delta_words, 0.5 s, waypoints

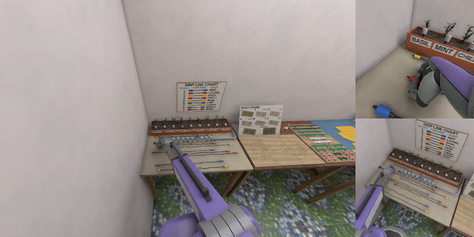R -178 898 671, -42 91 -2, -4 1 100, 0, tips 19 36 104, 19 57 102, 6 33 81, -9 30 73, -17 31 64. Base. Camera 893, 0 64 76, 100 0 0

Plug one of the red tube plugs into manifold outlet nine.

R up 3 away 1 tipaway 0 open 1t502521485i505481485m500498492r500498493l501500495 B500500500
